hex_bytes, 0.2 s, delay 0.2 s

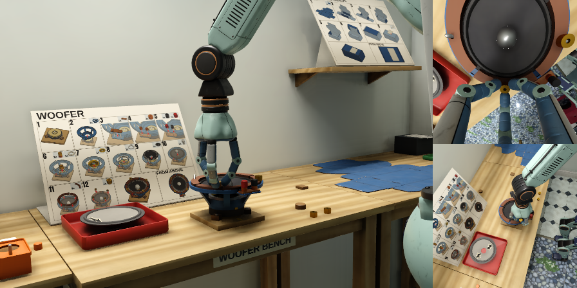R -4 209 943, 0 100 0, 73 0 -68, 15, tips 0 -15 147, 13 8 147, -14 8 147. Base. Camera 321, 0 14 99, 100 3 0

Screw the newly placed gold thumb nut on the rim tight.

8008008007FD802B8BFFF8008647D179D7CB7BB8647CC7BC800800800
